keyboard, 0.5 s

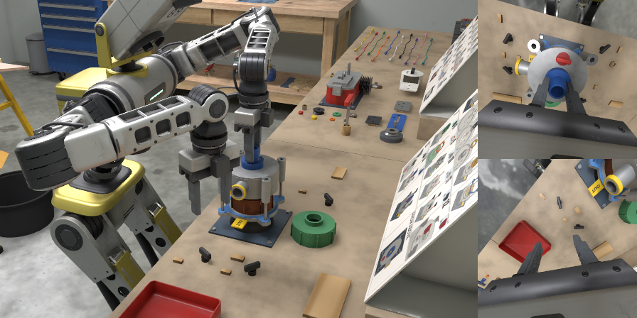R -57 536 880, 0 100 0, 80 0 61, 60. L 31 531 1093, 0 100 0, 39 0 92, 31. Base. Camera 728, 0 45 89, 100 0 0

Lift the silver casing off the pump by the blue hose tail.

R> d7 r56 w15 L> d8 r40 w19 x10
